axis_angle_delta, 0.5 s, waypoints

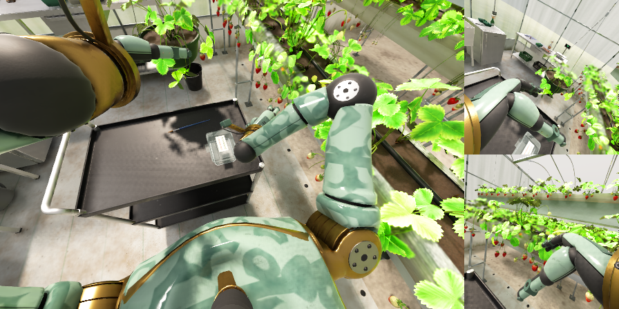R 446 -204 1089, 71 -15 -69, 22 -88 41, 81, tips 13 -10 103, 18 89 104, 3 90 105. L 409 20 1343, 60 -71 -37, -68 -70 23, 81, tips 13 10 103, 18 -89 104, 3 -89 105. Camera 120 -18 1483, 47 -13 -87, -27 -96 0

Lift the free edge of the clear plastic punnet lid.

right position: -0.2 0.0 -0.8; rotation: -0.89 0.11 0.45 1.3
left position: 0.0 0.0 0.0; rotation: -0.42 -0.78 -0.47 0.1
